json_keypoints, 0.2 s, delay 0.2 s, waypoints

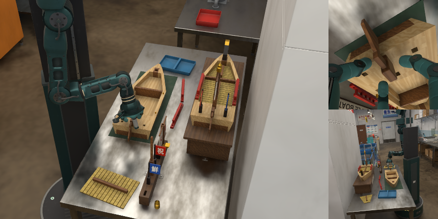R 91 263 89, -28 17 -94, -96 -5 28, 49, tips 0 -31 153, 33 19 152, -26 15 152. Base. Camera 1438 6 1294, -74 22 -64, 26 96 2
{"arm": {"points": [124.8, 242.7, 202.8, 124.1, 264.6, 79.9, 57.8, 260.8, 99.0], "thumb": [0.0, -30.6, 152.9], "index": [33.1, 19.1, 152.5], "middle": [-25.7, 14.9, 152.2]}, "base": [0.0, 0.0, 0.000]}

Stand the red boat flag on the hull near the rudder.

{"arm": {"points": [141.8, 243.6, 243.5, 144.3, 271.0, 122.3, 81.4, 263.2, 136.6], "thumb": [0.0, -30.5, 152.9], "index": [26.8, 15.8, 152.6], "middle": [-25.9, 15.1, 152.2]}, "base": [0.8, 0.0, 0.001]}
